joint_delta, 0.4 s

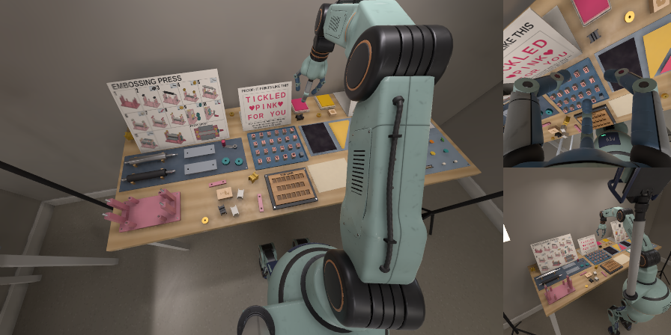R joints 10 40 61 3 68 134, 620 -104 201, 5 1 -100, -81 -58 -5, 57, tips 0 -36 146, 32 18 147, -32 18 147. Torso joints 267. Base. Camera 37 201 694, 47 -7 -88, -14 -99 0

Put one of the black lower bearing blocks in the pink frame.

R526611384506497746501t500500500i501500500m499500500
